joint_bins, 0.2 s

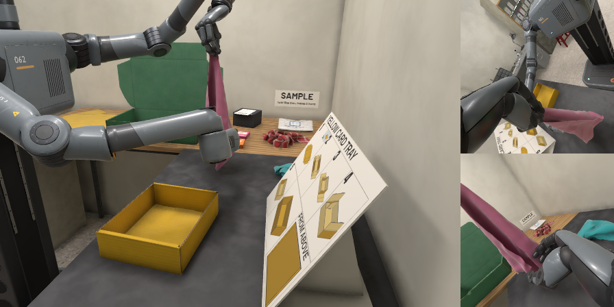R joints 53 18 -32 58 112 -65 4, 610 96 146, -62 72 -30, 76 65 -2, 27, tips 17 25 123, 25 69 125, 6 68 124, -15 69 121. L joints 78 56 -32 77 121 -107 -76, 586 179 395, 22 -14 -97, 55 83 0, 0, tips 16 -36 122, 23 -46 123, 6 -49 124, -13 -48 121. Torso joints 632. Base. Camera 803 -809 444, -15 92 -35, 99 16 1

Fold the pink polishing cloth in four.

130 124 127 124 127 128 127 72 128 128 128 128 128 128 128 128 128 128 128 128 128 128 128 128 128 128 128 1 128 128 128 128 128 128 128 128 128 128 128 128 128 128 128 128
